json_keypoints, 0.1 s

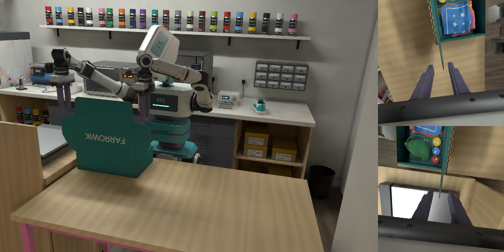R 507 -368 333, 0 1 -100, 100 2 0, 37. L 496 55 332, 0 0 -100, -100 -2 0, 36. Base. Camera 1747 619 747, -91 -25 -32, -28 96 4
{"right": {"points": [507.4, -368.7, 452.9, 478.7, -368.8, 332.9, 535.9, -367.4, 332.9]}, "left": {"points": [496.3, 55.4, 452.1, 468.0, 54.9, 332.1, 524.5, 55.9, 332.1]}, "base": [0.0, 0.0, 0.000]}

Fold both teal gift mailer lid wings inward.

{"right": {"points": [506.9, -367.3, 448.9, 479.3, -368.3, 329.0, 533.5, -367.0, 328.8]}, "left": {"points": [495.7, 54.5, 449.1, 469.1, 54.0, 329.1, 522.6, 55.0, 329.1]}, "base": [-0.1, 0.1, 0.000]}
